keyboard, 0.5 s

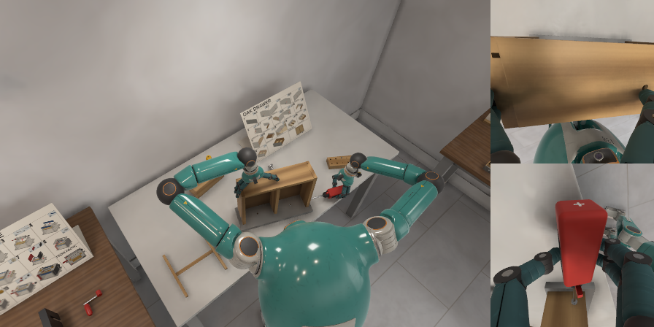R 438 1354 838, -21 98 -6, 33 2 -94, 34, tips 0 -21 141, 12 31 148, -12 31 148. L 33 1139 724, 17 98 6, 95 -18 27, 126, tips 0 92 134, 12 -92 135, -12 -91 135. Base. Camera 1403, -1 80 60, 100 2 0

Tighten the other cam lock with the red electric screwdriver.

R> a4 s1 x15
